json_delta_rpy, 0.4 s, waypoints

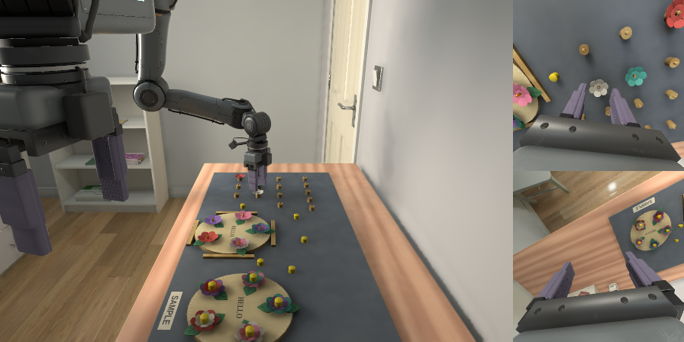R 326 -430 374, 0 0 -100, 0 100 0, 94. L 265 357 60, 0 0 -100, 26 97 0, 44. Base. Camera 580 -662 530, -28 89 -37, 96 29 -1

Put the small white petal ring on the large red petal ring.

{"right": {"position": {"x": -0.1, "y": 0.1, "z": 0.0}}, "left": {"position": {"x": -0.8, "y": -0.5, "z": -18.2}, "rotation": {"roll": 0.1, "pitch": 0.0, "yaw": 0.1}}, "base": {"forward": 0.0, "left": 0.1, "turn_left": 0.0}}
